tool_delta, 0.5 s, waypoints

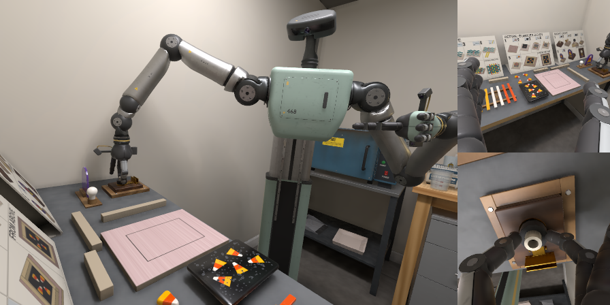R -418 286 840, 0 100 0, -61 1 79, 28, tips 0 -24 144, 23 95 136, 0 22 146, -23 95 136. L 388 -8 520, -94 7 -32, -32 5 95, 126, tips 0 76 145, 23 -74 147, 0 -74 147, -23 -74 147. Base. Camera 338, 1 17 99, 100 -8 0

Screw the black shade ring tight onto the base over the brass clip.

R500500499500500626485t500533484i500488507m500454471r500491506 L500500500500500500500 B500500500
